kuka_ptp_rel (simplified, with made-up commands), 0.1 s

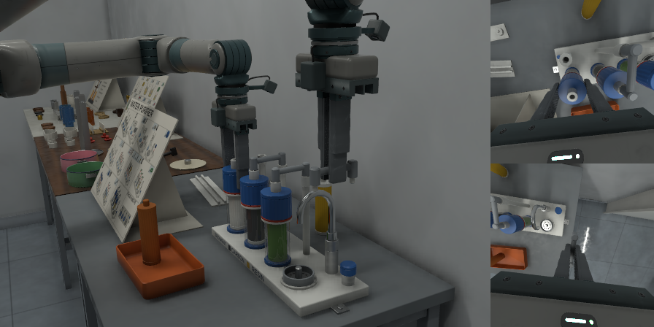R joints 121 25 -125 79 -58 76 24, 694 -196 254, 0 0 -100, 30 -95 0, 10. L joints 91 37 -90 104 91 -90 -96, 596 176 139, 0 0 -100, 29 -96 0, 57. Torso joints 635. Base. Camera 476 -868 468, 13 95 -27, 99 -15 -4

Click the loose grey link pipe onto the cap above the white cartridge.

R: GRIP(0.3)
L: PTP_REL {A1 -0.11, A2 -0.02, A3 0.15, A4 -0.03, A5 -0.05, A6 -0.14, A7 -4.54}
L: GRIP(47.2)
